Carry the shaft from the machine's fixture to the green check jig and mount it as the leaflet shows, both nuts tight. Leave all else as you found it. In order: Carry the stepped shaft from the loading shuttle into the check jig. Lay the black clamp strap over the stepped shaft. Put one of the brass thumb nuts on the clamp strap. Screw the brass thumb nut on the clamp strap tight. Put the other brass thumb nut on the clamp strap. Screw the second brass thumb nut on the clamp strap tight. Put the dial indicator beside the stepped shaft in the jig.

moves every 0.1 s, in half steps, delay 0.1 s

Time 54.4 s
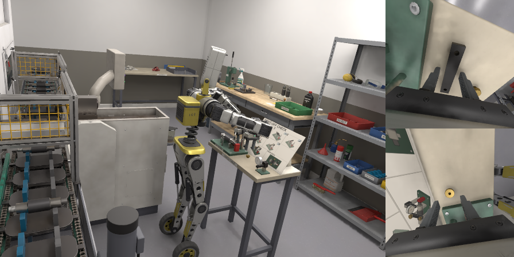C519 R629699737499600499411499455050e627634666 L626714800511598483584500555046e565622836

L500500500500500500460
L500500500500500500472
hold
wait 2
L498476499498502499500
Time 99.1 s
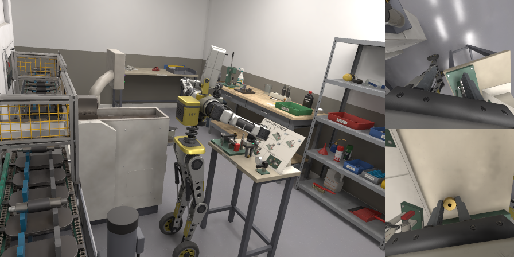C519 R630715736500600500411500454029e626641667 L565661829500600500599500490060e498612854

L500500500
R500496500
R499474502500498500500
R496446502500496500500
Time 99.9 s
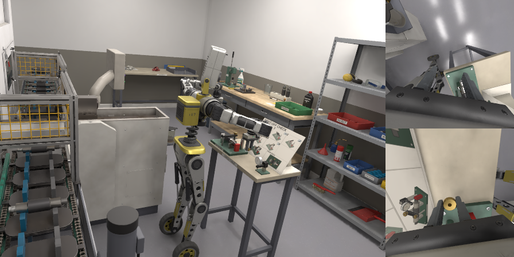C519 R627695738501600500418501443029e628630666 L565661829500600501599500490060e498612854

R466396525499444502500
R456422533500426500500
R448452537500418500500e506470545
R447472539500414500500
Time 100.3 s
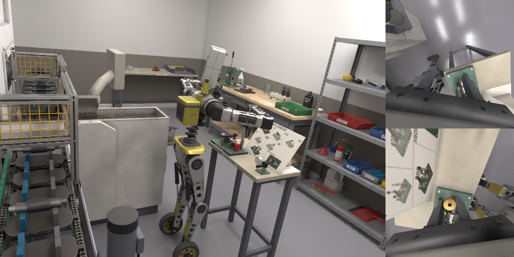C519 R619674744500600501452501412029e630621674 L565661829500600501599500490060e498612854

R447486539500412500500
R447492539500414500500
R445494538500414500500
R447494539500412500500
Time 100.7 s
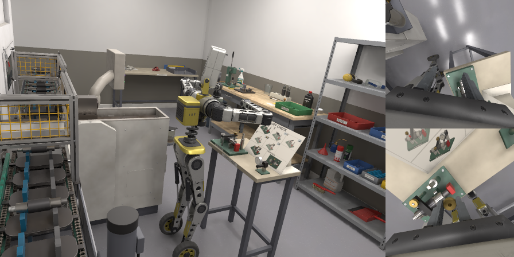C519 R607671752500600500516500401029e630620685 L565661829500600501599500490060e498612854

R447494539502412501500
R447492539502414501500e492492555
R447492539500414500500e488490557
R448494537500414500500e483494556
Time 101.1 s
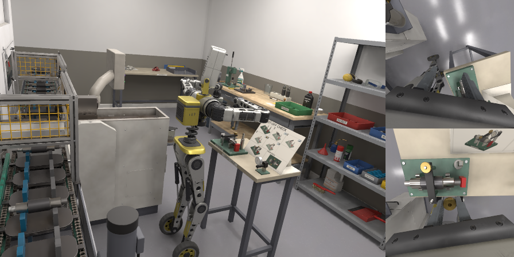C519 R596670761500600500574500433029e627619698 L565661829500600501599500490060e498612854

R448496537500414500500e483498554
R452500535502420501500e482502551
R467510524502446501500
R482520512500472500500
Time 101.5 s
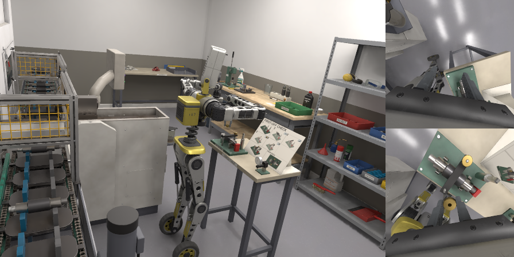C519 R585669769499600500599501487029e624619708 L565661829500600501599500490060e498612854

R495516504
R500506500500498500500
R500500500
hold
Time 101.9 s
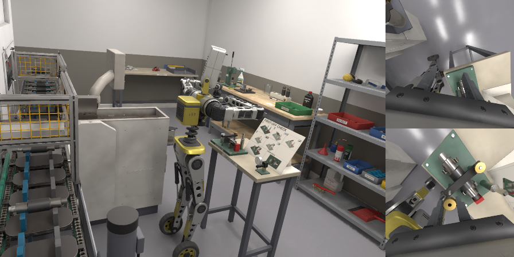C519 R584672769500600500600500495029e623621709 L565661829500600501599500490060e498612854

R500502500
R500522500
R500542500
R500546500501500498500
R500540500
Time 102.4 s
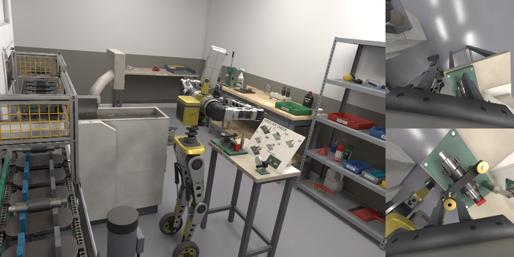C519 R584678769500600500600500495029e623624709 L565661829500600501599500490060e498612854

R497532501
R499524502
R500516500
R500510500
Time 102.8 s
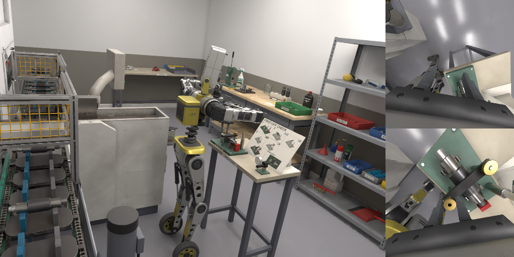C519 R583685770500600500600500495029e623627709 L565661829500600501599500490060e498612854

R500510500
R500510500500504500500
R500504500500526500500
R500502500502554501500
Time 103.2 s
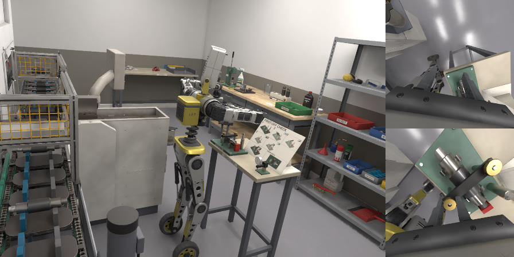C519 R584686770501600500600499491029e623628709 L565661829500600501599500490060e498612854

R500502500502584501500
R500502500499606502500e500506500
R500502500499614502500
R499502497500616500500
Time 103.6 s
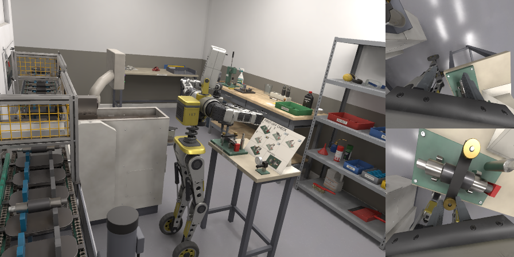C519 R584687770500600500572500431029e623630709 L565661829500600501599500490060e498613854

R499502497502618501500
R499502497502616501500
R499502497500616500500
R499502497500616500500
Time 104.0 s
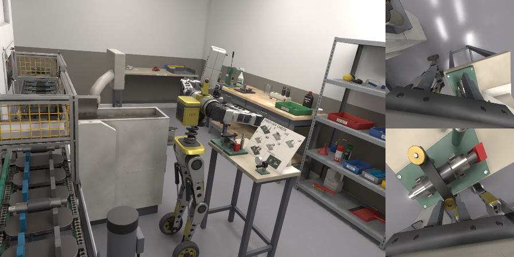C519 R584687769501600500493500400029e622634709 L565661829500600501599500490060e498613854

R499502497500616500500
R498502499500616500500
R498502499502616501500
R498502499502616501500
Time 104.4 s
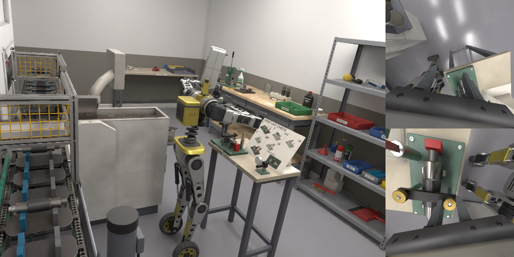C519 R584687769500600500418500442029e621638708 L565661829500600501599500490060e498613854

R497502498500616500500
R497502498499616502500
R497502498499616502500e497508498
R498502499500616500500e503490499
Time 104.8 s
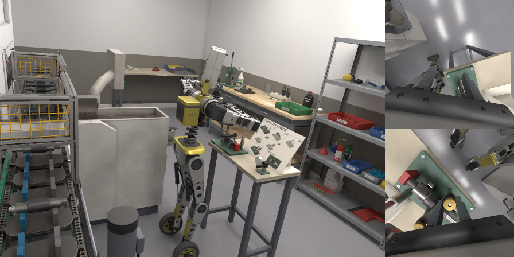C519 R584687769500600500404500527029e620642708 L565661829500600501599500490060e498612854

R498502499500616500500
R498502499499616502500e498508499
R497502501501616503500e501496498
R497502501502616501500
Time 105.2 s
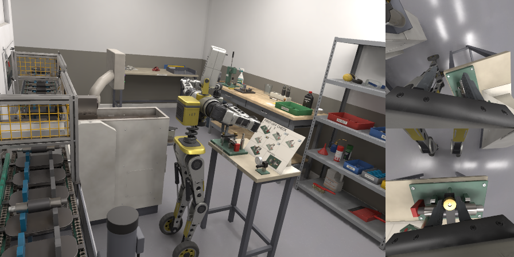C519 R583687769500600500459500591029e620641708 L565661829500600501599500490060e498612854

R497502501502616501500
R497502501502612501500e494522498
R498502499502594501500
R498500499502570501500
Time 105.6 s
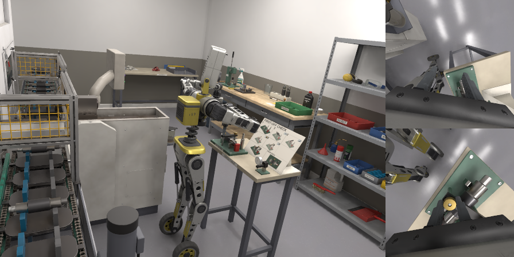C519 R583687769500600500541500591029e619645708 L565661829500600501599500490060e498612854

R498496499500540500500
R498492499
R498490499
hold
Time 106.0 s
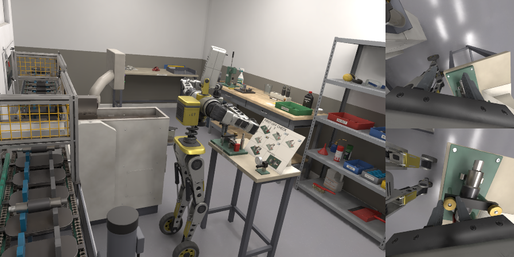C519 R583687770500600500563500578029e618646708 L565661829500600501599500490060e498612854

hold
R498490499500498500514
R498490499500498500513
hold
hold
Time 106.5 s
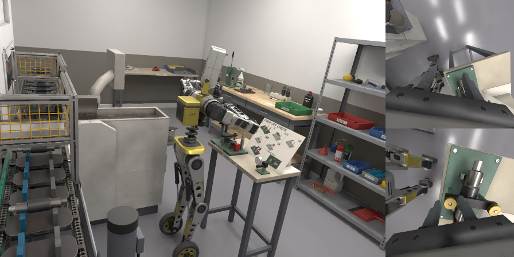C519 R583685769500600500563500578042e618646708 L565661829500600501599500490060e498612854

R502502501500486500500
R500502500500462500500
R500502500500434500500
R500504500500410500500
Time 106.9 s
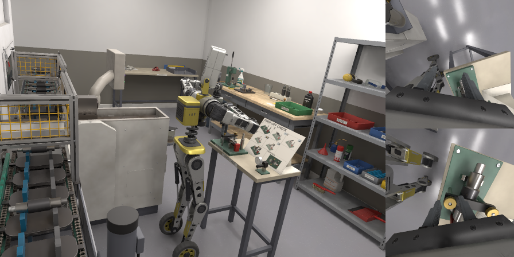C519 R583686769500600500546500589042e619645708 L565661829500600501599500490060e498612854

R501504498500396500500
R501502498500392500500
R500500500500390500500e507476500
R500500500500390500500
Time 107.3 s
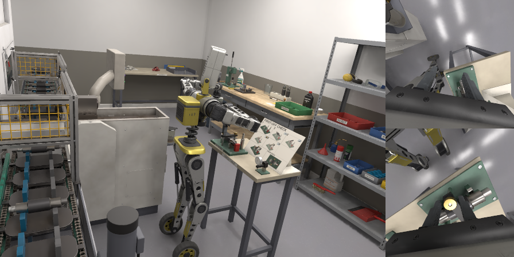C519 R583686769500600500470500595042e621640708 L565661829500600501599500490060e498612854

R502500501500392500500
R500500500500390500500
R500500500500390500500
R500500500500390500500
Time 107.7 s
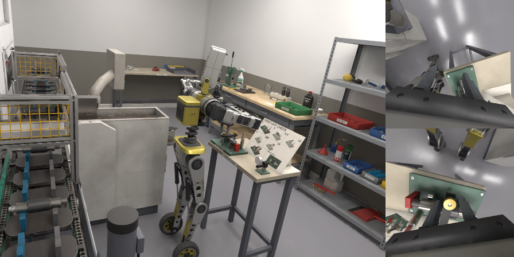C519 R584686769500600500409500541042e622636708 L565661829500600501599500490060e498612854

R500500500500392500500e504476505
R500500500500392500500
R500500500500390500500
R500500500500390500500
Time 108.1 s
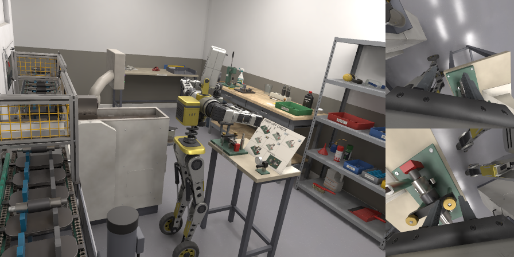C519 R583687769500600500408500461042e622632709 L565661829500600501599500490060e498612854

R500500500501390498500
R500500500501390498500
R500500500500392500500
R500500500498392499500
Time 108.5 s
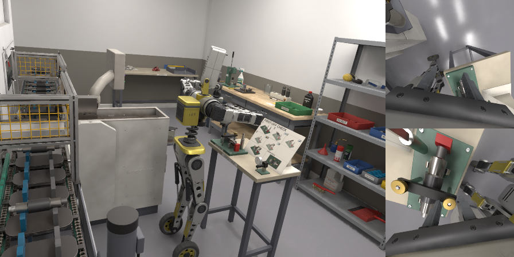C519 R583687769500600500467500405042e623630709 L565661829500600501599500490060e498612854

R500500500500390500500e501482503
R500500500500390500500
R500500500500392500500
R500500500500390500500
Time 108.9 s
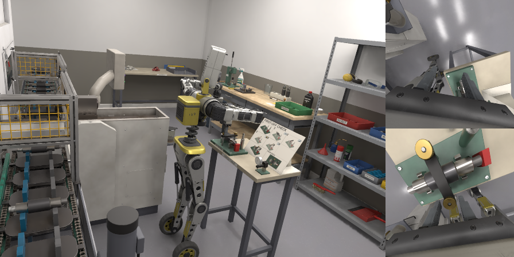C519 R584687769500600500548500412042e623627709 L565661829500600501599500490060e498612854

R500498500500402500500
R500500500500422500500
R500500500500448500460
R500500500500478500460
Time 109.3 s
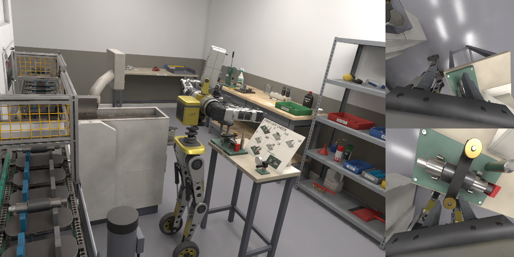C519 R583687769500600500592500461042e623626709 L565661829500600501599500490060e498612854

R500500500500496500467
hold
R500500500500514500500
R500500500500538500500
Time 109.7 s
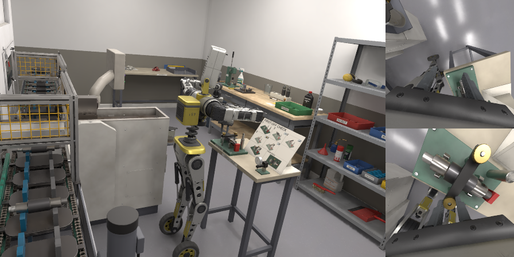C519 R584686769500600500593500464028e623626709 L565661829500600501599500490060e498612854

R500500500500566500500
R500500500500592500500e500502500
R500500500500606500500
R500500500500610500500
